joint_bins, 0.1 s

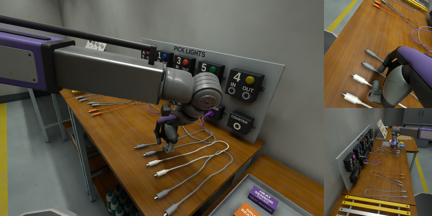R joints 42 83 187 20 -104 -111, 507 -356 50, -24 -11 -96, 25 95 -17, 6, tips 18 30 104, 18 66 105, 6 36 87, -9 31 78, -18 32 70. Torso joints 693. Base. Camera 232 -633 390, 61 65 -46, 75 -66 6

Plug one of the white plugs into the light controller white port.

128 128 128 128 128 128 16 128 128 128 128 128 128 128 128 128 128 128 128 128 128 128 128 128 128 128
